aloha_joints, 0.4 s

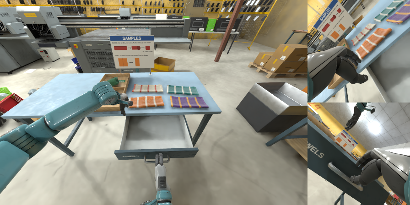R joints 13 17 -86 89 -83 -83 107, 346 -26 774, 79 1 -62, 62 0 79, 37, tips 15 21 124, 21 73 125, 4 73 125. L joints 63 35 -59 105 35 -85 56, 557 162 958, 1 0 -100, -100 -1 -1, 46, tips 15 -16 125, 21 -77 125, 4 -77 125. Torso joints 319. Base. Head 0 42. Camera 148 0 1381, 74 0 -67, 0 -100 0
[1.108, 0.618, -1.024, 1.832, 0.603, -1.487, 0.979, 0.48, 0.015, -0.016, 0.125, 0.021, -0.077, 0.125, 0.004, -0.077, 0.125, 0.228, 0.289, -1.499, 1.547, -1.450, -1.448, 1.876, 0.39, 0.015, 0.021, 0.124, 0.021, 0.073, 0.125, 0.004, 0.073, 0.125, 0.319, 0.000, 0.000, 0.000, -0.001, 0.735]

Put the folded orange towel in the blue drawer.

[1.097, 0.606, -1.031, 1.782, 0.578, -1.441, 0.966, 0.48, 0.015, -0.016, 0.125, 0.021, -0.077, 0.125, 0.004, -0.077, 0.125, 0.290, 0.434, -1.435, 1.850, -1.294, -1.395, 1.688, 0.39, 0.015, 0.020, 0.124, 0.021, 0.073, 0.125, 0.004, 0.073, 0.125, 0.320, 0.000, 0.000, 0.000, 0.001, 0.733]
